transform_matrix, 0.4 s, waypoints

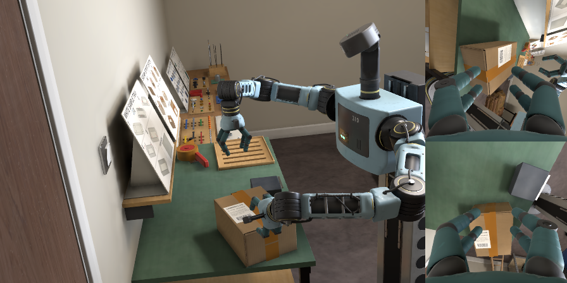R 488 -179 1072, 0 0 -100, -100 -4 0, 51, tips 18 -33 131, 19 34 131, -19 34 131, -19 -33 131. L 541 210 1010, 4 -82 -57, 3 -57 82, 50, tips 19 33 131, 19 -33 131, -19 -33 131, -19 33 131. Base. Camera 947 1387 1756, -22 -90 -37, -96 28 -11
right matrix: 0.043 -0.999 -0.003 0.488 -0.999 -0.043 0.003 -0.179 -0.003 0.002 -1.000 1.072; gripper: 0.051; thumb: 0.018 -0.033 0.131; index: 0.019 0.034 0.131; middle: -0.019 0.034 0.131; ring: -0.019 -0.033 0.131
left matrix: 0.999 0.028 0.037 0.541 0.046 -0.570 -0.820 0.210 -0.002 0.821 -0.571 1.010; gripper: 0.050; thumb: 0.019 0.033 0.131; index: 0.019 -0.033 0.131; middle: -0.019 -0.033 0.131; ring: -0.019 0.033 0.131
base: 0.000 0.000 0.000

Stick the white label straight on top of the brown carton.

done
